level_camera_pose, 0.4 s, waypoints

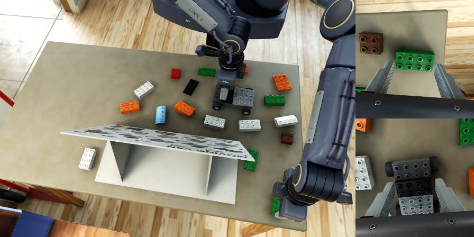R 117 703 479, 0 100 0, 25 0 97, 62. L 237 726 125, 0 100 0, -30 0 -95, 62. Base. Camera 773, -5 88 47, 100 5 0
R529676370500600500525500597062 L559682281500600500470500405062 B500500500

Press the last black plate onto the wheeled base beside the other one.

R506677380500600500545500589062 L559681281
